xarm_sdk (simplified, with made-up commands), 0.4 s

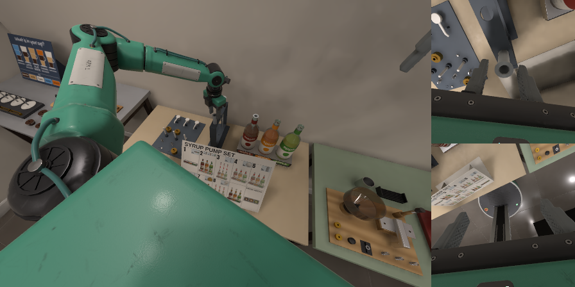R 486 -125 710, 0 0 -100, 0 -100 0, 110. L 581 377 281, 0 -1 -100, -27 -96 1, 44. Base. Head 35 54. Camera 115 43 831, 47 33 -82, 57 -82 0
right.set_servo_cartesian([485.6, -125.1, 709.8, 179.9, 0.1, 0.0])
right.set_gripper_position(850)
left.set_servo_cartesian([581.5, 377.2, 281.5, 179.5, -0.1, -16.0])
left.set_gripper_position(343)
base.move(0.0, 0.0, 0.0)
head.move(35.1, 54.4)

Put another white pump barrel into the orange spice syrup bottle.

right.set_servo_cartesian([485.6, -125.3, 709.8, 180.0, 0.2, 0.0])
left.set_servo_cartesian([581.4, 377.1, 282.0, 179.5, -0.2, -16.0])
left.set_gripper_position(33)
